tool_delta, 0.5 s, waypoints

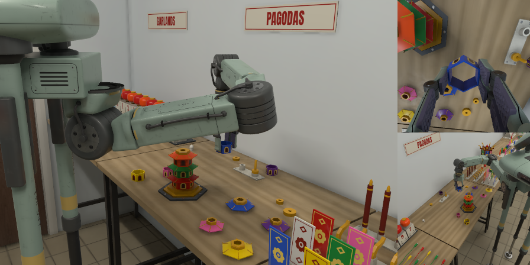R 85 351 1130, 0 100 0, 73 0 68, 45. Base. Camera 507, 0 27 96, 100 -1 0

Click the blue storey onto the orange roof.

R555406472501501515491 B500500500
